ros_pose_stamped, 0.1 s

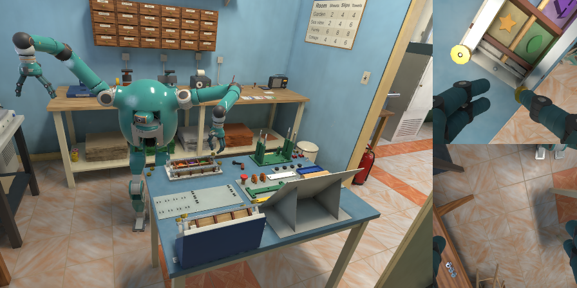R 373 -481 407, 0 0 -100, 0 100 0, 126, tips 0 -75 146, 12 74 147, -12 74 147. L 385 405 116, 1 0 -100, -71 -70 -1, 31, tips 0 25 145, 12 -24 147, -12 -24 147. Base. Camera 1650 128 805, -87 19 -45, 17 98 9
right_pose: {position: {x: 0.3729, y: -0.4813, z: 0.4073}, orientation: {x: 0.000, y: 1.000, z: 0.000, w: 0.000}}
right_gripper: {position: 0.1261}
right_thumb: {thumb_x: 0.0000, thumb_y: -0.0749, thumb_z: 0.1456}
right_index: {index_x: 0.0115, index_y: 0.0736, index_z: 0.1467}
right_middle: {middle_x: -0.0115, middle_y: 0.0736, middle_z: 0.1467}
left_pose: {position: {x: 0.3850, y: 0.4050, z: 0.1162}, orientation: {x: -0.922, y: 0.387, z: -0.004, w: 0.002}}
left_gripper: {position: 0.0314}
left_thumb: {thumb_x: 0.0000, thumb_y: 0.0246, thumb_z: 0.1455}
left_index: {index_x: 0.0115, index_y: -0.0242, index_z: 0.1465}
left_middle: {middle_x: -0.0115, middle_y: -0.0236, middle_z: 0.1466}
base: {forward: 0.0000, left: 0.0000, turn_left: 0.000}

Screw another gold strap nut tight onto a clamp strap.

right_pose: {position: {x: 0.3732, y: -0.4814, z: 0.4077}, orientation: {x: 0.000, y: 1.000, z: 0.000, w: 0.000}}
left_pose: {position: {x: 0.4172, y: 0.4110, z: 0.1142}, orientation: {x: -0.977, y: 0.212, z: -0.003, w: -0.002}}
left_thumb: {thumb_x: 0.0000, thumb_y: 0.0247, thumb_z: 0.1455}
left_index: {index_x: 0.0115, index_y: -0.0243, index_z: 0.1464}
left_middle: {middle_x: -0.0115, middle_y: -0.0234, middle_z: 0.1466}
base: {forward: 0.0002, left: 0.0001, turn_left: 0.000}
